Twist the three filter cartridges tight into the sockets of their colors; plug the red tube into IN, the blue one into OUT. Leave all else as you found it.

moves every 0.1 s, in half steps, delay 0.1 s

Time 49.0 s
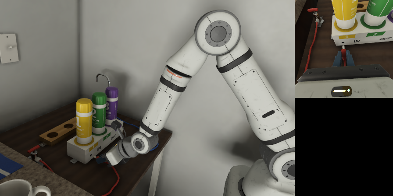C523 R475634401435569531543500590014e545506377

R498502501
R492502503
R486500505
R483500507
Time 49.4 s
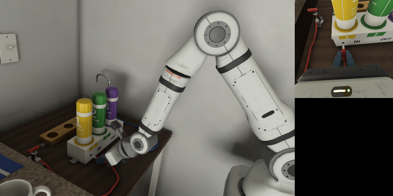C523 R473635402435569531543500590014e544507377

R481500508
R483500507
R483498507
hold
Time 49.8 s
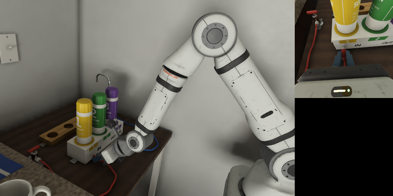C523 R470635403435569531543500590014e543508378

R492500503
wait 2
R489500505
R481502508
R475502510
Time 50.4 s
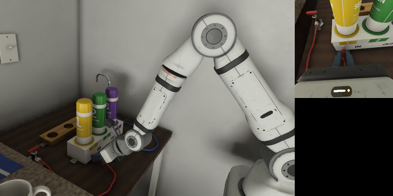C523 R469635404435570531543500590014e543508378

R470502514
R470502514
R472502512
hold
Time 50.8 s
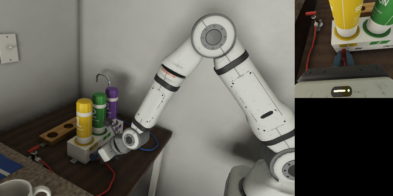C523 R468635404436570531543500590014e542509379

hold
R480500509
R489500505
R496498501
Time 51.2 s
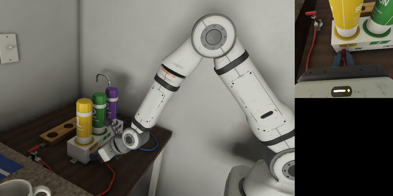C523 R468635404436570531543500590014e543508378

R500498500
R502498499
hold
hold
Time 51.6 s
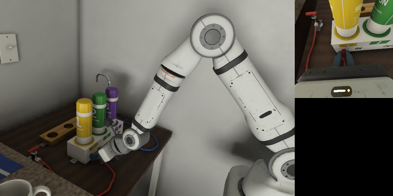C523 R468635404435570531543500590014e543508378

R502498499501500502522
hold
hold
hold
hold
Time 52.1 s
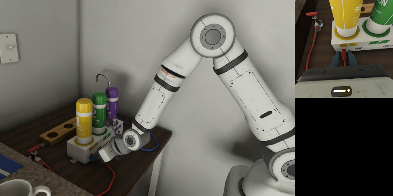C523 R468634404435569531543500590034e543508378

hold
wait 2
R508480497
R518462497
R540458515
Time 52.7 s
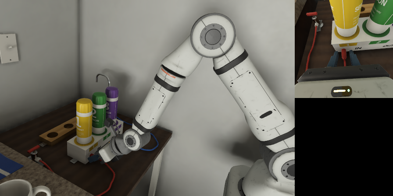C523 R469632404435569531543500590036e546505377

R562474542499500498503
R575490564
R581500572499502498500
R583506576
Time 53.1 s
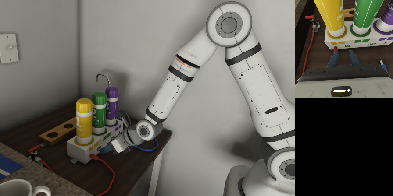C523 R482628413435570531543500590039e554500385

R582506577500502497500
R579506574
R572506567
R557504553499500498500
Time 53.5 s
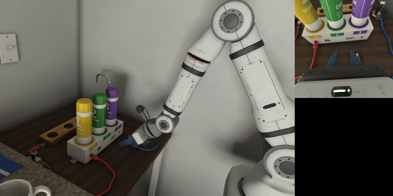C523 R498629428436570531544500590039e562499396

R540504535
R520500518
hold
hold
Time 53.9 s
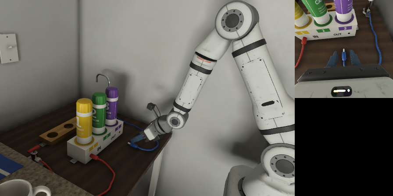C523 R505629434437571530544500590039e565498399

hold
R497512500500502500500
R497526500500502500497
R496534498500502500500
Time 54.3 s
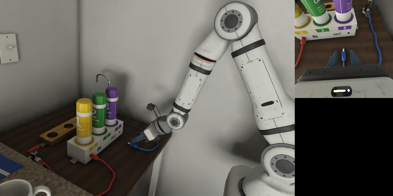C523 R505632434437571531544500590039e562500400

R497532500500502500500
R498528497500502500500
R499526498
R499516498
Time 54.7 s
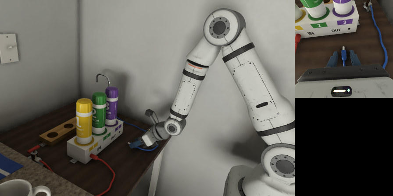C523 R504638434437571532546500589036e557505403

hold
R500500500500500500464
hold
hold
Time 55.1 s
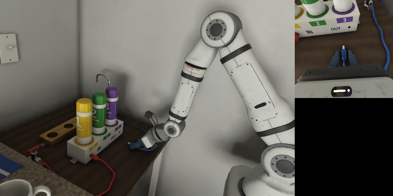C523 R504638434437571532546500589018e557505403

hold
hold
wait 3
R495484513
R489470530500498500500
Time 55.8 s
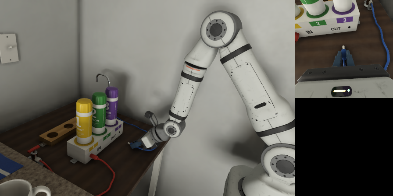C523 R504638434437571532546500589014e558505403

R479474549500496500500
R469490556500496500500
R465500547
R468500528500498500500
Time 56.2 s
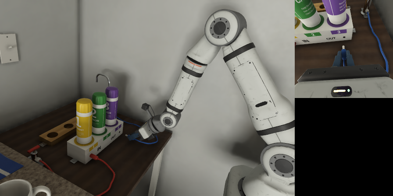C523 R498635445437571530543500590014e560505406

R481496511
hold
R500500500
hold
hold
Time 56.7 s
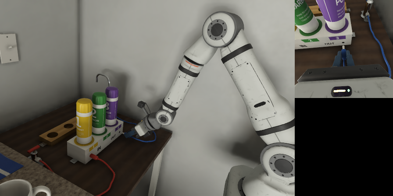C523 R496635446436571530543500590014e559506407

hold
R494500502
R487500506
R483500510
R481498508
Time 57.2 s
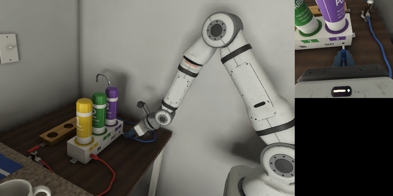C523 R494635447436571530543500590014e558506407

R483498507
R483498507
hold
hold
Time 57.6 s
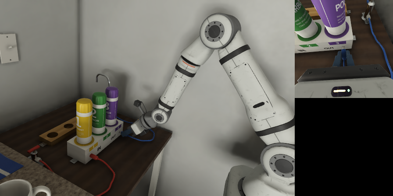C523 R492635448437572530543501590014e558507407

hold
R486500508
R478500511
R474500511
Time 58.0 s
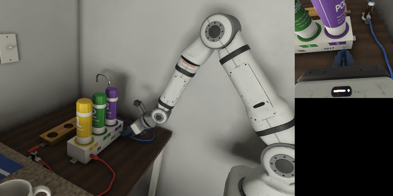C523 R491635448437572530543501590014e557507407

R472500512
R467500516
R463502517
R467502516
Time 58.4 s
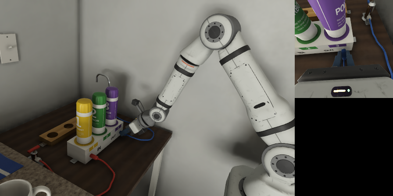C523 R489635449438573529543501590014e557508407

R467500516
hold
hold
R478500511
R489498505
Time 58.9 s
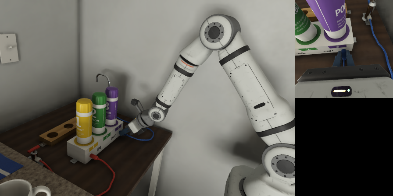C523 R489635449438573529543501590014e556508407

R496498501
R502498499
R503498498
hold
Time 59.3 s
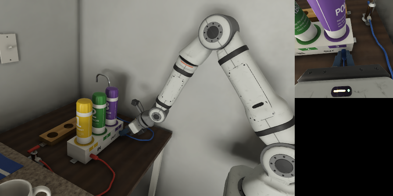C523 R489635449437572530543500590014e557508407

hold
R503498498501500502522
hold
hold
hold
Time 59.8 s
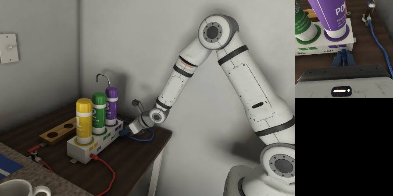C523 R490634449436571530543500590026e557507407

hold
hold
R505488497
R511468495
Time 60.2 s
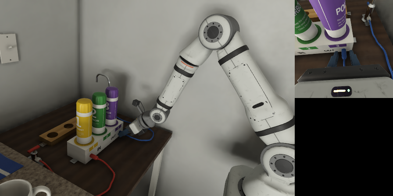C523 R490634449436571530543500590036e557507407

R518448480500500500513
R524436461
R527436444500500500525
R528438439
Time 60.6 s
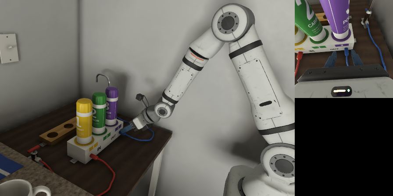C523 R494622442436571530543500590056e566497398

R525448445500500500514
R519460457
R510476473
R504490488
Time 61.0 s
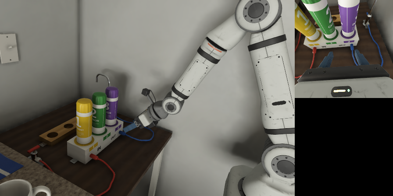C523 R498613433436571531543500590070e574490389

hold
hold
hold
hold
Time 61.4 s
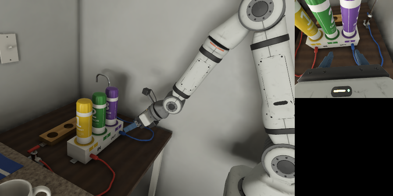C523 R499613432436571530543500590070e574490389

hold
hold
hold
hold
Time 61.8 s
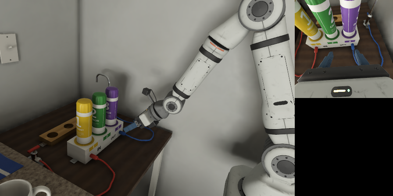C523 R499613432436571530543500590070e574490389

done
